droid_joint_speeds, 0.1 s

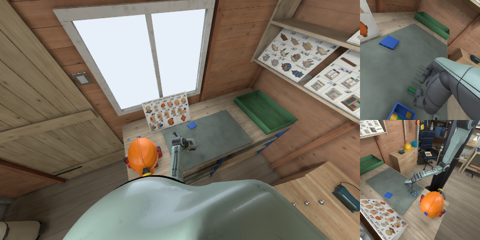R joints 39 2 91 -27 -76 70, 408 -354 60, 13 7 -99, -24 -97 -10, 7, tips 22 38 129, 24 75 131, 8 53 90, -13 48 80. Torso joints 787. Base. Head -36 52. Camera 91 -44 981, 50 -36 -78, -59 -81 0

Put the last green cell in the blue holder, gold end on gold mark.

[0.00, 0.01, -0.10, -0.01, 0.08, 0.04, 0.94, 0.000, 0.000, 0.000, 0.000, 0.000, 0.000, 0.000, 0.000, 0.000, 0.000, 0.000, 0.000, -0.001, 0.000, 0.000, 0.00, 0.00, 0.00]
